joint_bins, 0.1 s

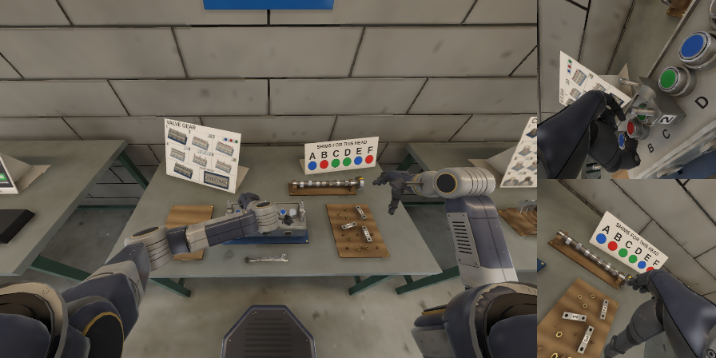R joints 82 49 -64 104 49 -82 2, 467 -391 247, 0 0 -100, 100 0 0, 96, tips 15 -12 123, 21 106 124, 4 106 125, -13 107 122, -28 104 102. L joints 18 45 -90 89 -3 -98 58, 484 91 114, 4 48 -88, -100 1 -4, 19, tips 17 -23 108, 17 -69 108, 7 -44 69, -10 -42 61, -21 -40 55. Torso joints 683. Base. Head 0 49. Camera 111 -1 742, 66 0 -75, 0 -100 0

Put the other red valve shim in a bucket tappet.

128 128 128 128 128 128 128 255 128 128 128 128 128 128 128 128 128 128 128 128 128 128 128 128 128 128 128 128 128 128 55 128 127 128 128 128 128 128 128 128 128 128 129 128 128 128 128 128 128 128 128 128
